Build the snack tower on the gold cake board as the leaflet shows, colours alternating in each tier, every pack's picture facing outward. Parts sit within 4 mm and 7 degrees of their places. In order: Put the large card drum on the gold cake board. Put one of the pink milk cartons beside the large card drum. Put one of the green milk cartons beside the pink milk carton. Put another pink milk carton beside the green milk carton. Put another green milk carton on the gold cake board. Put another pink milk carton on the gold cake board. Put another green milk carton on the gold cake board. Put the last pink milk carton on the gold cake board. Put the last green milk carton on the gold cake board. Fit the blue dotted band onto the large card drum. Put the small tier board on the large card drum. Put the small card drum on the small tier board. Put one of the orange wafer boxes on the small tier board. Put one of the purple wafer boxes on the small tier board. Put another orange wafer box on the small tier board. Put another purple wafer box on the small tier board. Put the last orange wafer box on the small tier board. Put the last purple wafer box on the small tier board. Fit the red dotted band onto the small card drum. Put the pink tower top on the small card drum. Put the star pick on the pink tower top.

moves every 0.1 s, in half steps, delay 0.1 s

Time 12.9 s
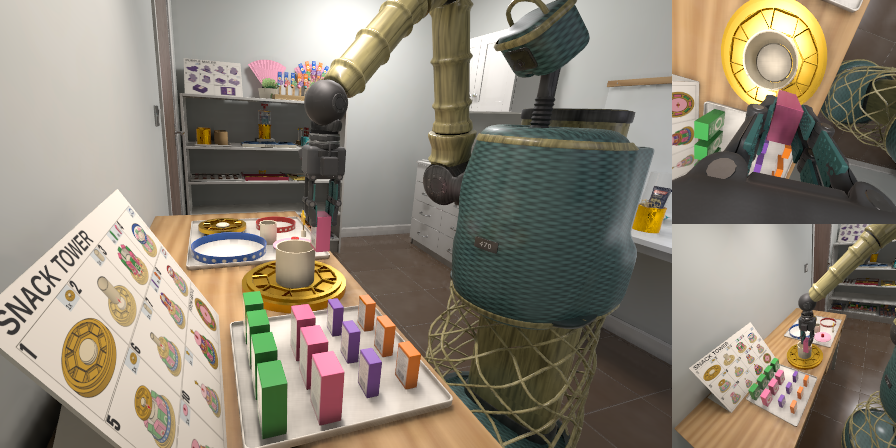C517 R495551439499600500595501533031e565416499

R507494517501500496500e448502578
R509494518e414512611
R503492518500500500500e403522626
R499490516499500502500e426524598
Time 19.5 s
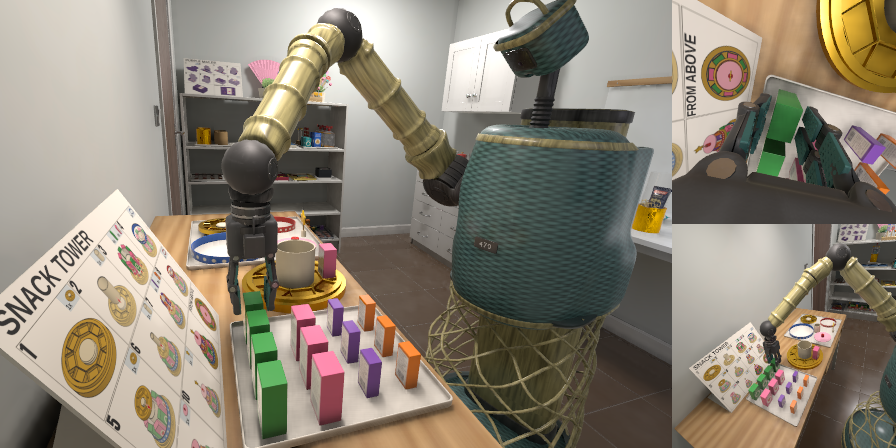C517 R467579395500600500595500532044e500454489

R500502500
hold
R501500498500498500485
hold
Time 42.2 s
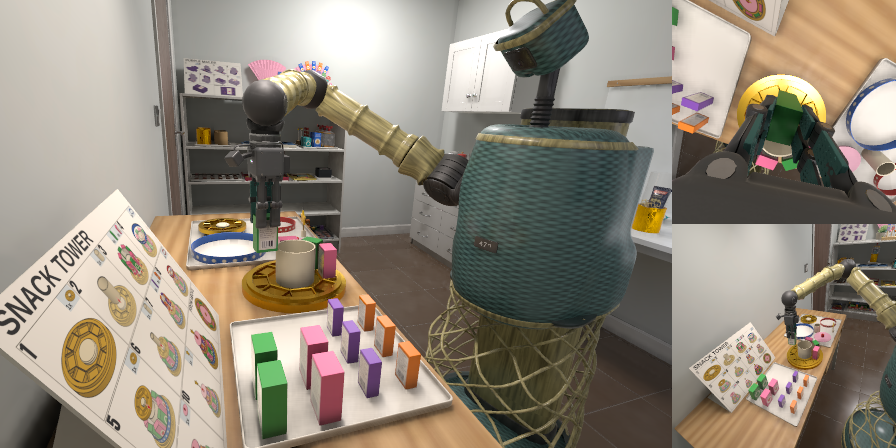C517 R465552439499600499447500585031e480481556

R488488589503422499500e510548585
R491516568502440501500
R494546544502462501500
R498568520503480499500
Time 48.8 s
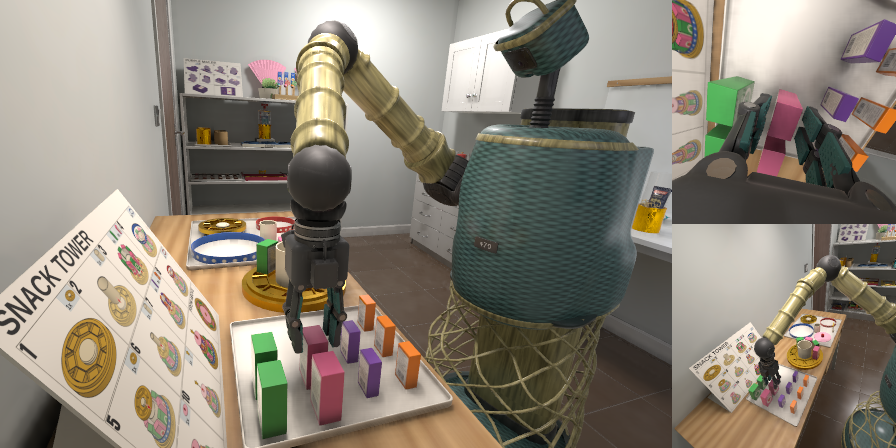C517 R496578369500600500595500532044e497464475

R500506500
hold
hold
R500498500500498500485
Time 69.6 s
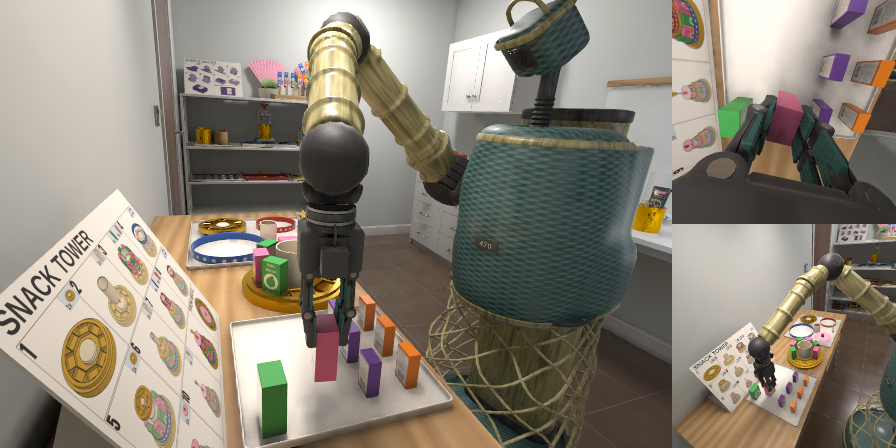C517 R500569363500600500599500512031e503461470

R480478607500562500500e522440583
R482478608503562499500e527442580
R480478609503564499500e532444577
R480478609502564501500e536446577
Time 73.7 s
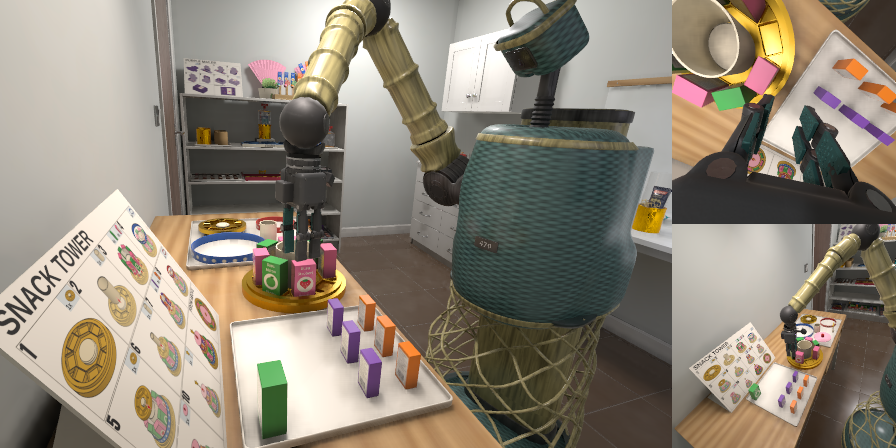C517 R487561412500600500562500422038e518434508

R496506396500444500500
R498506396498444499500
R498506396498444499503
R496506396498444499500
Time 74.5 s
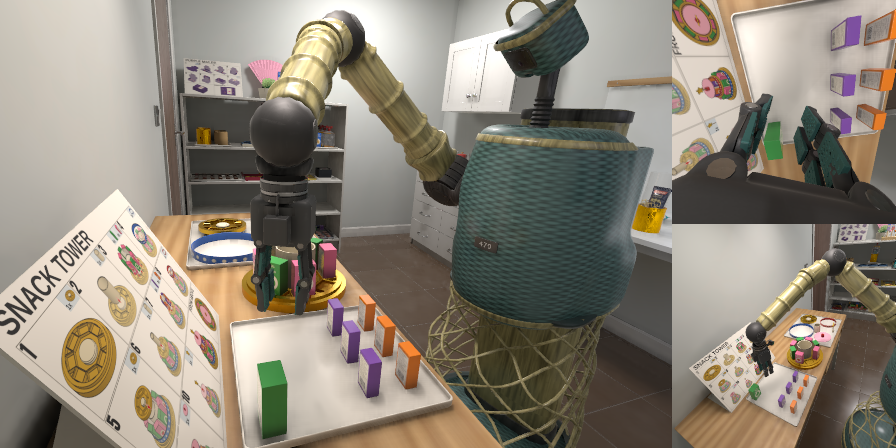C517 R485563367501600501600499495043e501458478

R496510406497450501500e492558428
R498518422499458502500e495554437
R498520449499472502500e497540457
R500520475498486499500
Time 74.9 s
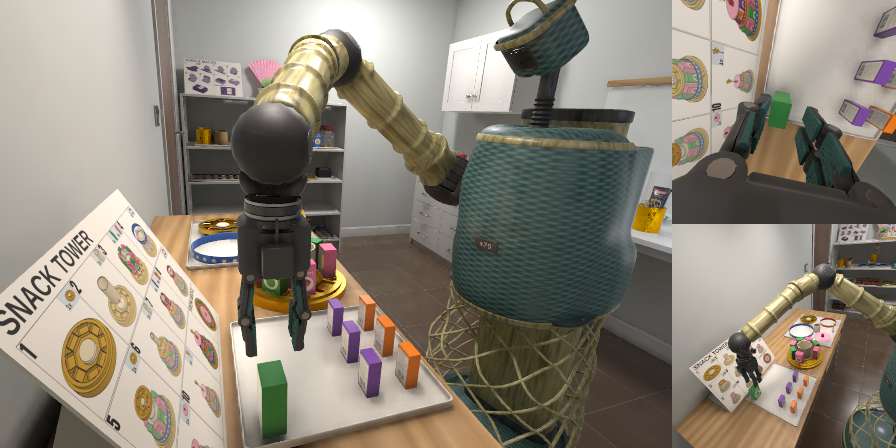C517 R484566348500600501596500530044e499470463

R500518494
R500512500
R500506500
hold
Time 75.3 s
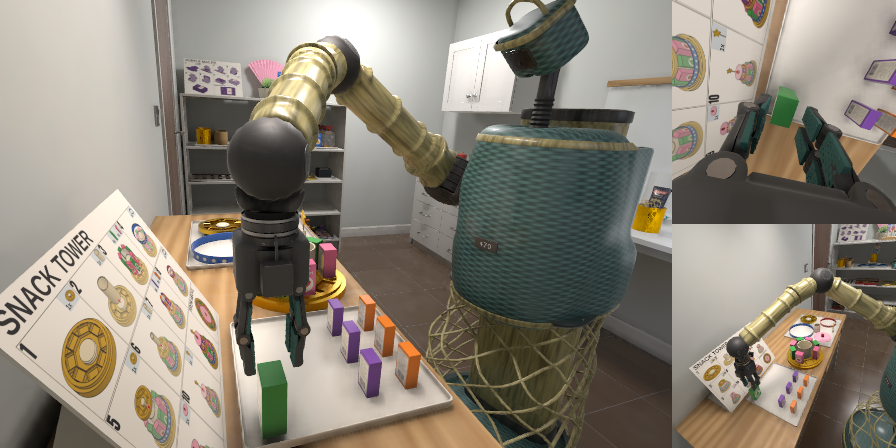C517 R484569347500600500594500533044e498474460

hold
hold
R500508500
R501520498
R501536498
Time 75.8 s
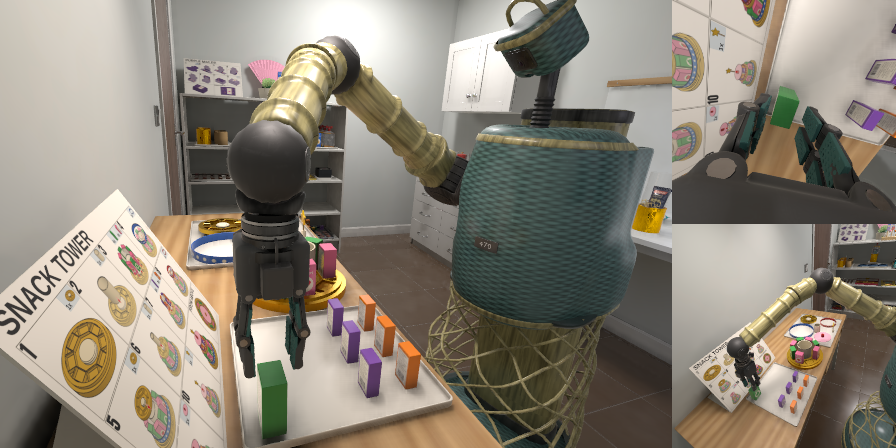C517 R484571347500600500594500533044e498474460

R500544500500498500500
R502536501
R502522501
R502512501
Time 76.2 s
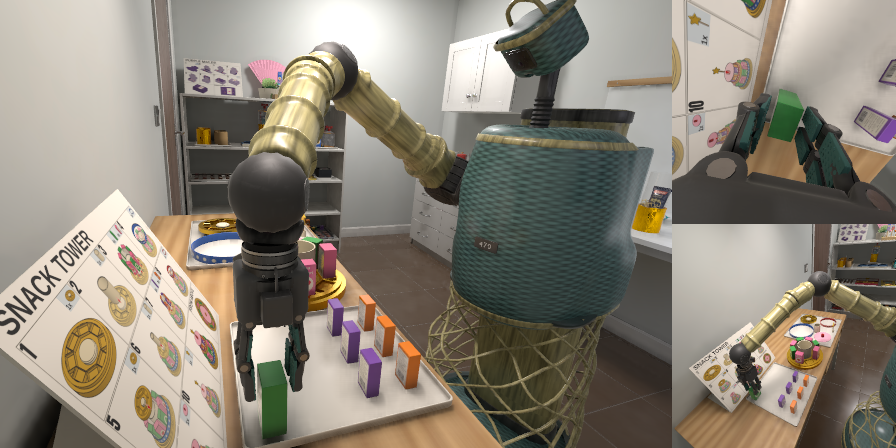C517 R484579346500600500594500534044e497477458

R500506500
R500502500
R500500500499500502485
hold
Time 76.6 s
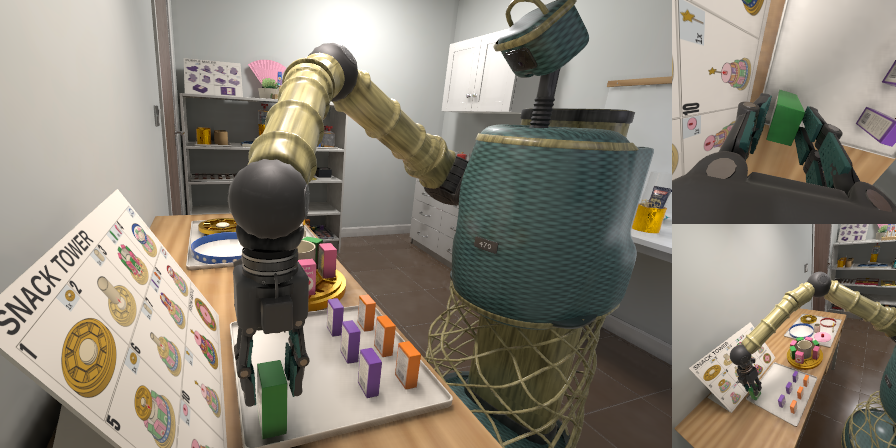C517 R484580346500600500594500534044e497478458

R502500501500500500500
hold
R500500500
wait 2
R500488500
R501474503
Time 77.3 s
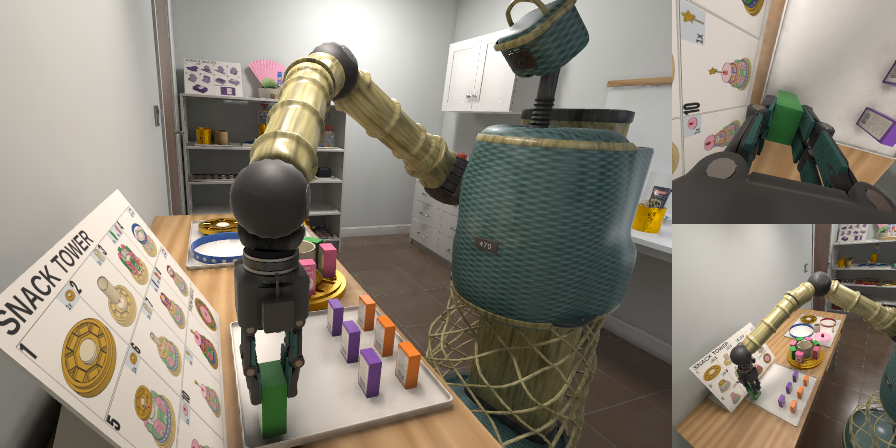C517 R484580346500600500594500534031e497478458

R505456512500504500500e500478519
R505448529500508500500e499466535
R508454559500514500500e501452557
R515466585500520500500e501442574
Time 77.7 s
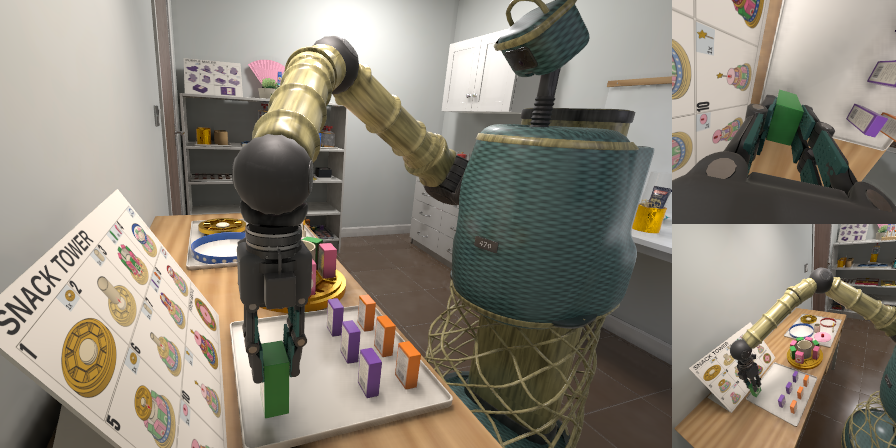C517 R484572349500600500595500531031e497473462

R515472597500524500500e503440583
R514474599500524500500e504442585
R516476600503524499500e507448584
R516476602503524499500
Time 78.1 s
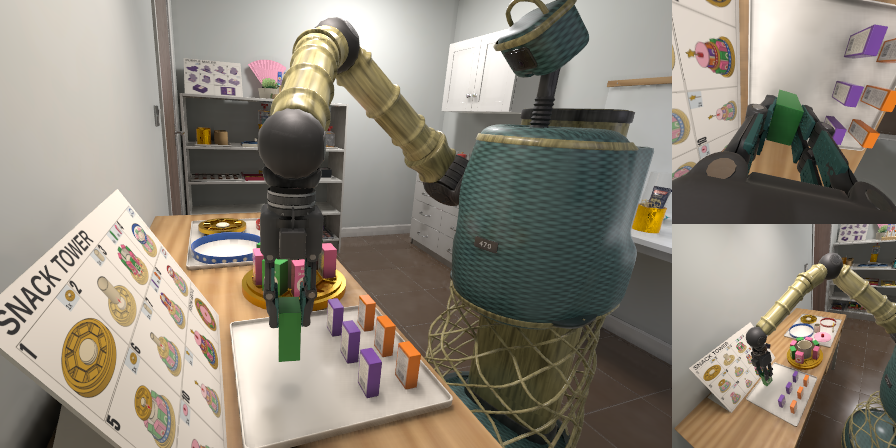C517 R488566369499600499599501515031e498460479

R516474602501524498500
R516474600500524500500
R516474600502524501500
R516476600503526499500e522464589
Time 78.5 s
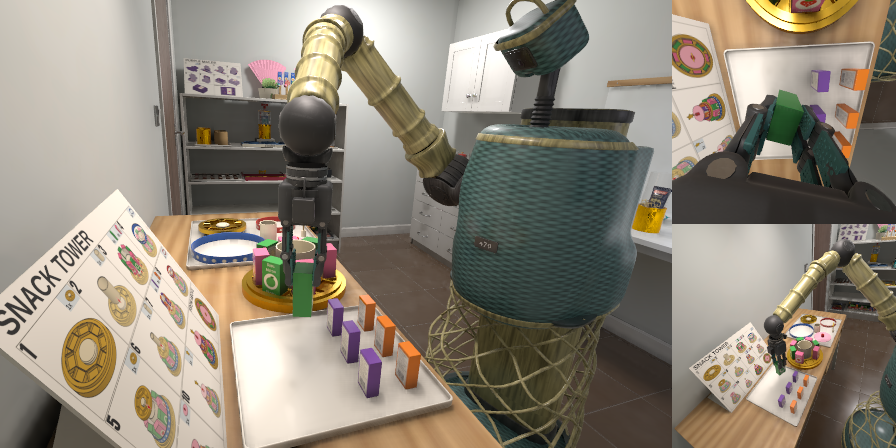C517 R491561391500600499600500497031e502449498

R516476600503526499500e521470591
R516476602503524499500
R516474602502524501500
R516474600502524501500
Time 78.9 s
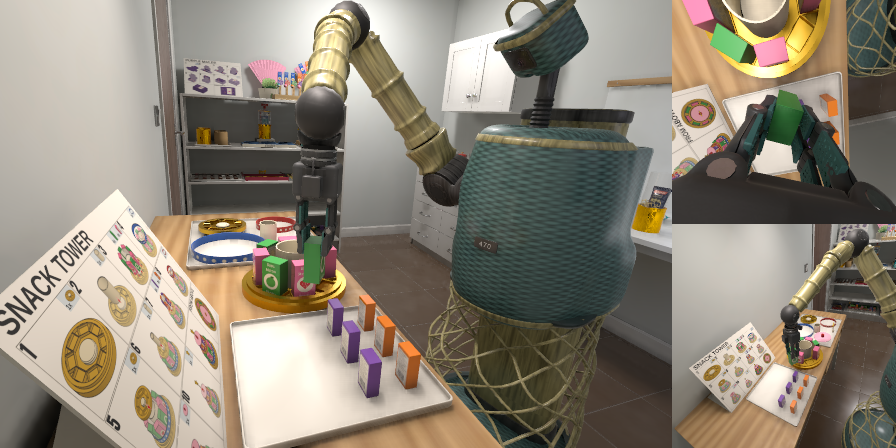C517 R494556413500600499598500478031e507441518

R515478597503524499500e533480593
R514488593501522498500e529488587
R511516571500518500500e518494554
R507544544502512501500e503500518
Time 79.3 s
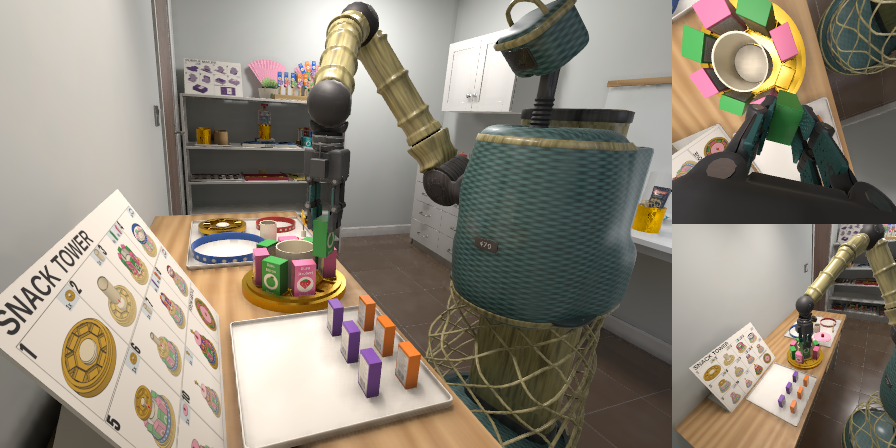C517 R498552434500600499592500462031e514437539

R502564520e488506484
R500566506e481508469
R501550503e484508472
R502530501
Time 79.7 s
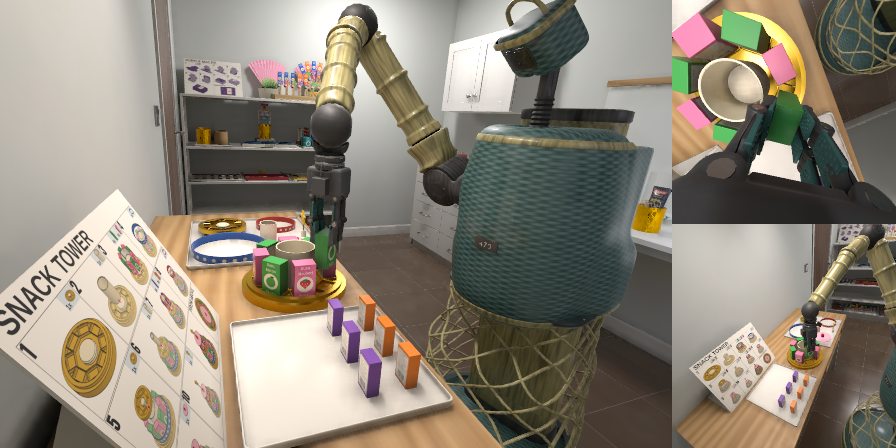C517 R498564440500600500590500457031e513438538

R501514498
R501506498
hold
hold
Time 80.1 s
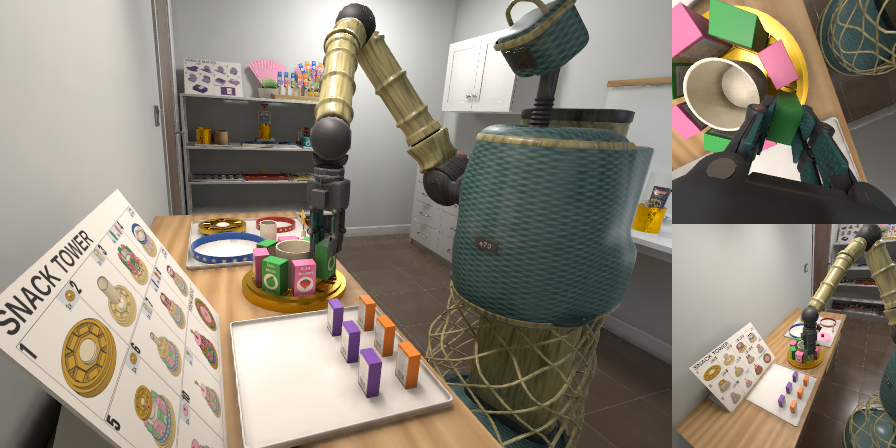C517 R498568440500600500590500457031e511438535

hold
hold
R500508500
R501516503
R501526503500502500500
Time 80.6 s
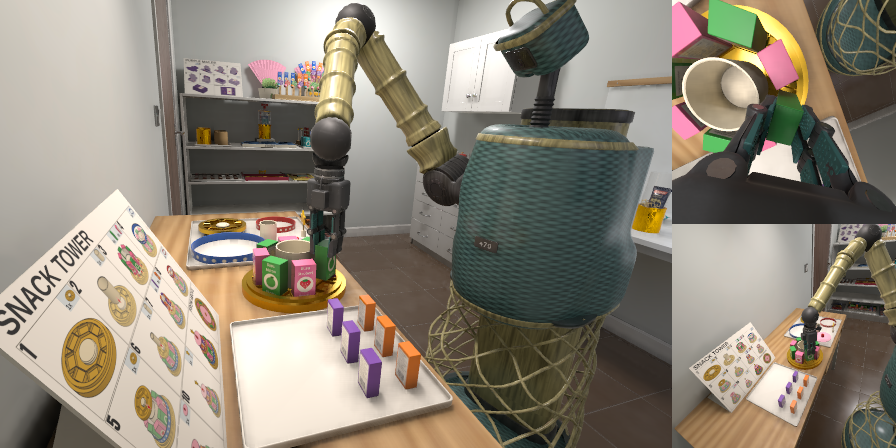C517 R499569440500600500590500457031e511439535

R502532501
R500526500
R501516498
R502508501
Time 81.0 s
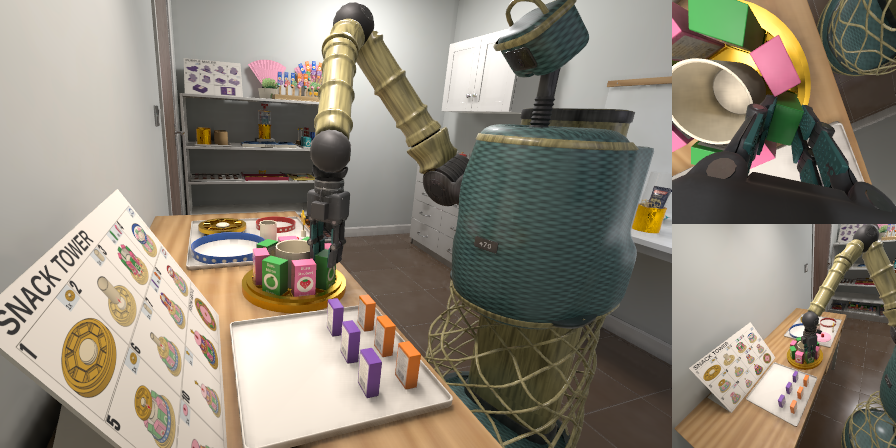C517 R499575440500600500590500456031e510439531

hold
hold
R500500500500500500503
hold
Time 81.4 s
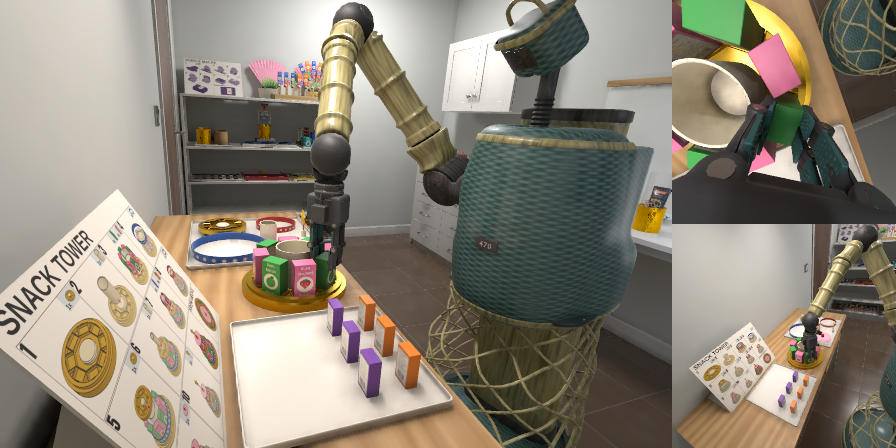C517 R499576440500600500590500456031e510439530

R501498498
R501488498
R500472500e503500522
R499454504
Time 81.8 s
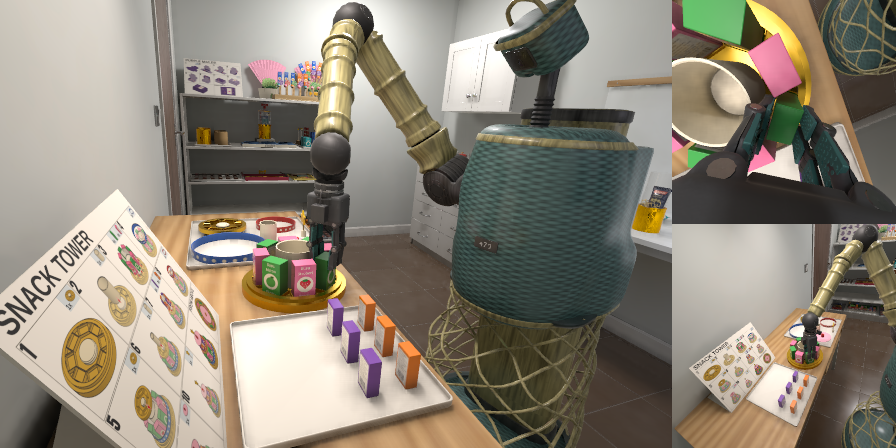C517 R499576440500600500590500456034e510439530

R493442510500504500500
R476444528500512500500
R459458550500522500496e518498567
R444482568500528500500e512506567
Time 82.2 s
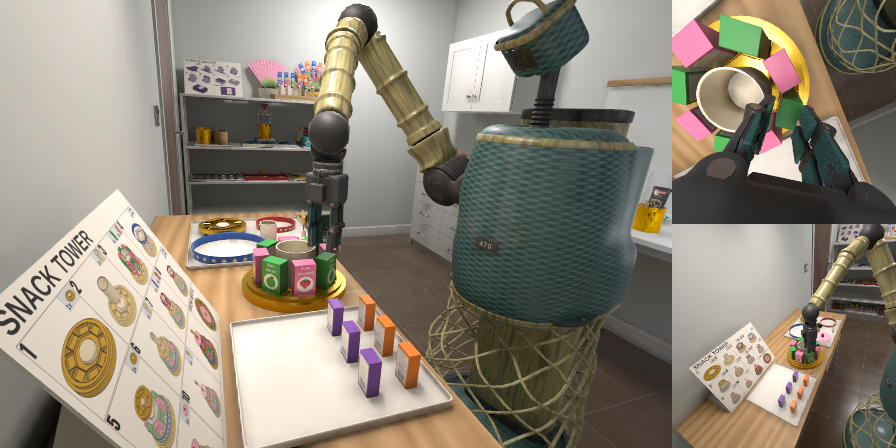C517 R496564443500600500588500452034e514438540

R437504578500532500500e510508562
R434514582502534501500e508510553
R434514582502534501496e508510547
R434514582502534501500e509510545
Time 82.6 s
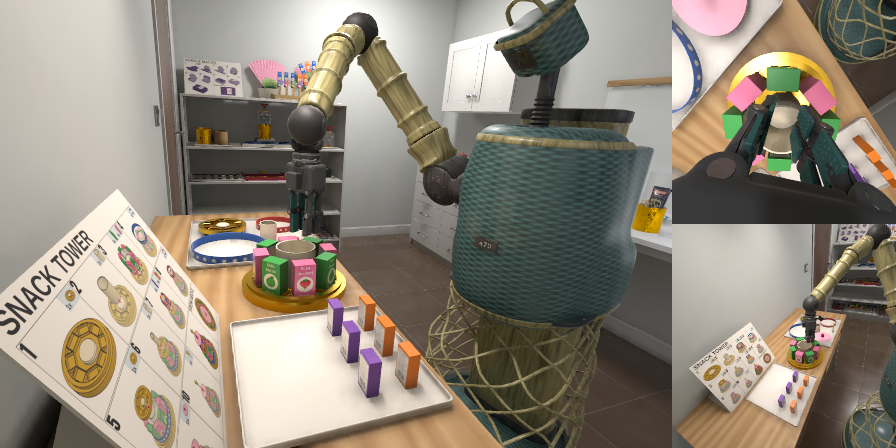C517 R483563459500600499575499434030e516440555

R434514582502534501500e510508541
R434514582502536501500e509508537
R433514584502536501496e509508532
R434514582502534501500e505508529
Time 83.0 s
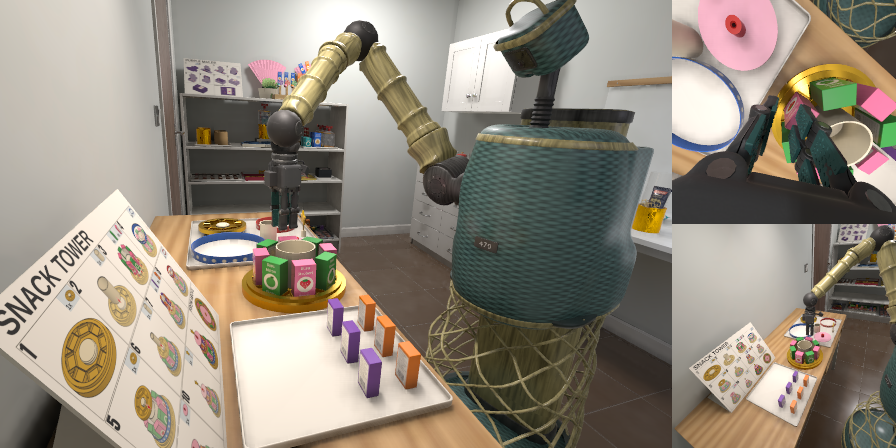C517 R469566477501600499555499416026e517442565

R432514581501534503500e504508527
R433516584503534503500e503510522
R433514584504534501496e500510519
R434514582502534501500e497510516
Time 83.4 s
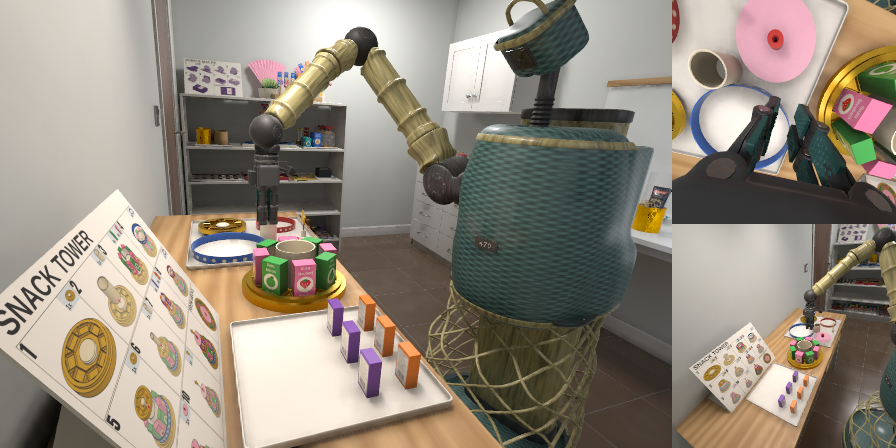C517 R454570495500600499532499405022e518445573

R432514581502536501500e495510515
R433514584502536501500e494514513
R434516580501534503496e491514510
R444524568501528503500e484516505
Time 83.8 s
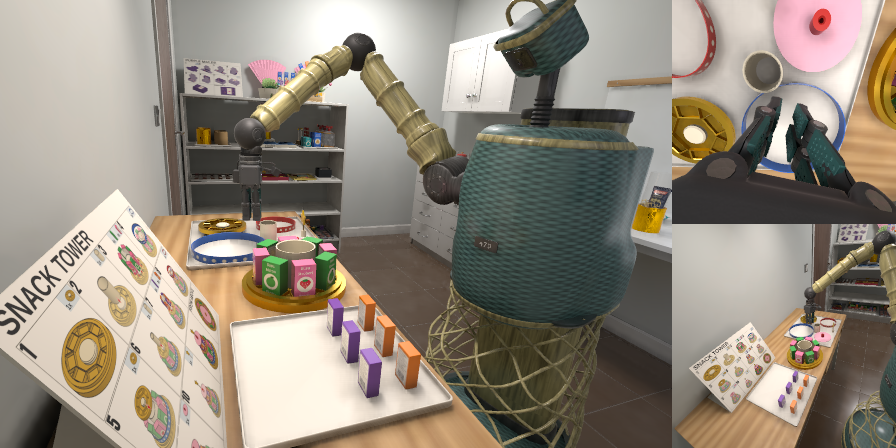C517 R440573513501600499506499400018e517449577

R458530554502522501500e482506486
R476530530502514501500e483494467
R491524510e488490467
R500514500
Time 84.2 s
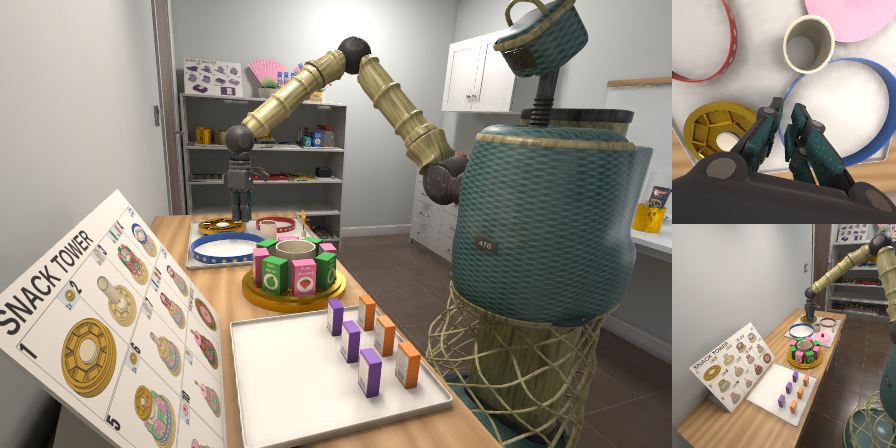C517 R430579525501600499489499401014e513451576

R500506500
hold
hold
hold
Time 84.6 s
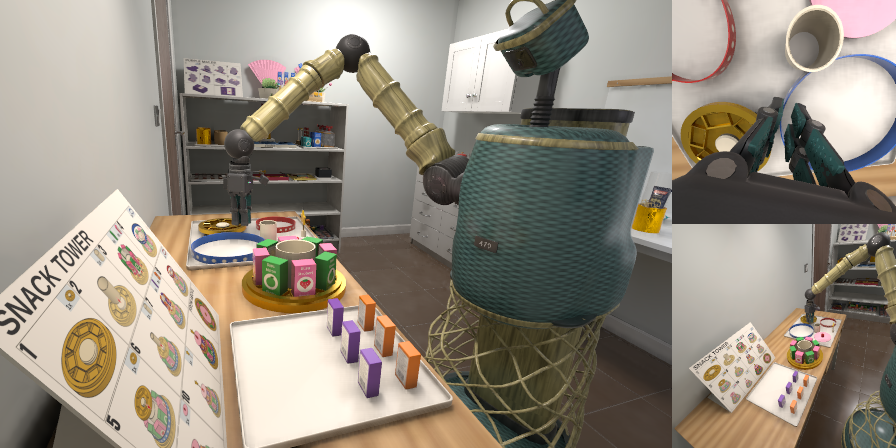C517 R430581525500600500489500401014e512450573

hold
R501500498
hold
hold
R501498498
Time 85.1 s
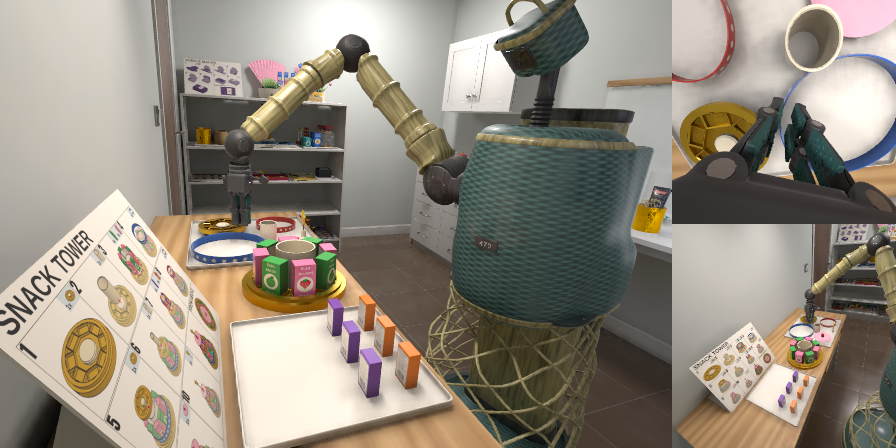C517 R430581525500600500489500401014e512450573

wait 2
R503508499
R504516501
R502530501
R500538500
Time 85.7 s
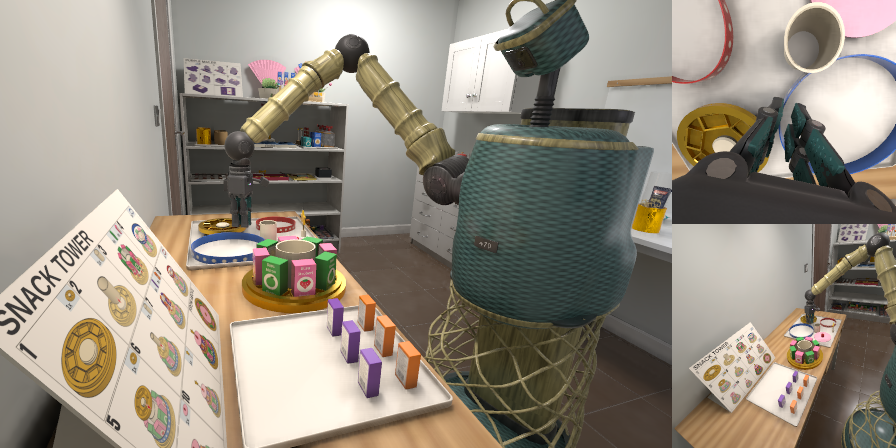C517 R430583525500600500489500401014e511450573

R500532500
R502518501
R502508501e497506503
Re499506504
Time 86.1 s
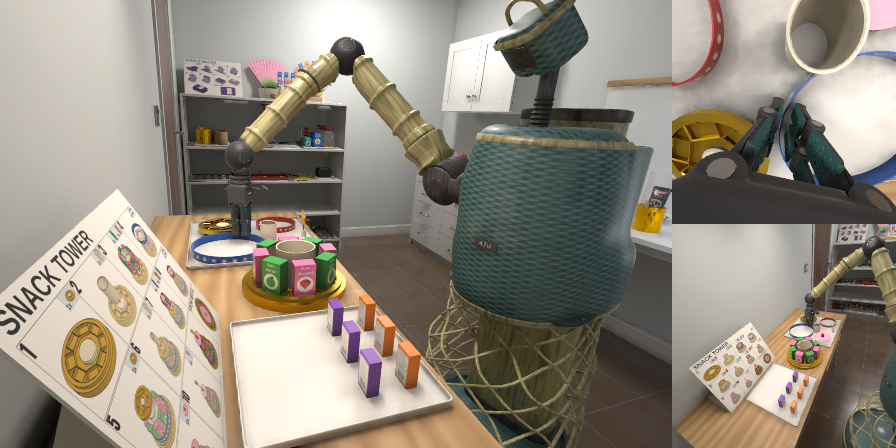C517 R430590525500600500489500401014e508453571

R501502498
R501498498500500500486
hold
hold
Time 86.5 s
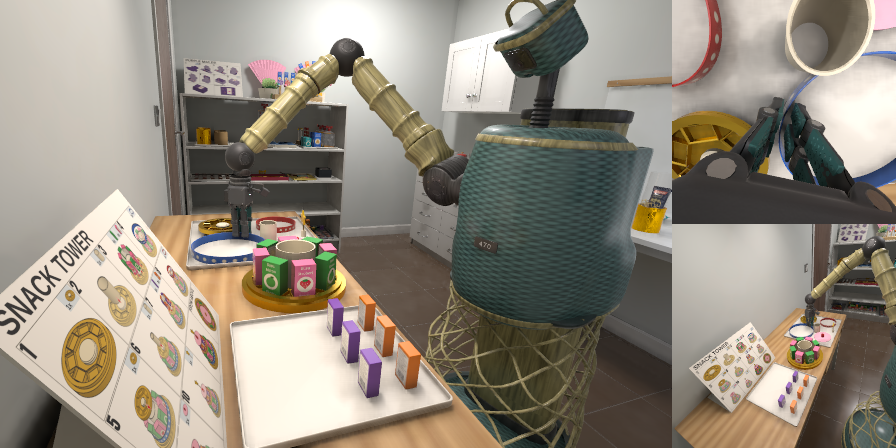C517 R430590525500600500489500401008e508453572

hold
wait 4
R502498501
hold
hold
